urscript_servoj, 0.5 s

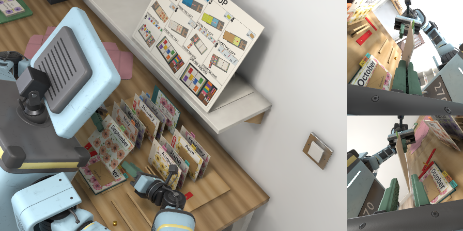R joints 122 73 -109 126 -5 42 -60, 368 -132 148, -12 99 -12, 71 1 -71, 24. L joints 75 56 -55 129 132 -38 161, 370 51 151, -11 -99 -12, -71 0 70, 1. Torso joints 338. Base. Camera -156 -919 1380, 45 53 -72, 82 -56 10
servoj([2.1221, 1.2694, -1.9040, 2.2034, -0.0788, 0.7339, -1.0537]) # right
rq_move(199) # right
servoj([1.3086, 0.9796, -0.9549, 2.2475, 2.3082, -0.6575, 2.8117]) # left
rq_move(252) # left
set_torso([0.338])
set_base([0.000, 0.000, 0.0000])

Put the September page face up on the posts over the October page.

servoj([2.0941, 1.1335, -1.8641, 2.2458, -0.0716, 0.5569, -1.0308]) # right
rq_move(254) # right
rq_move(255) # left
set_base([0.000, 0.000, 0.0001])
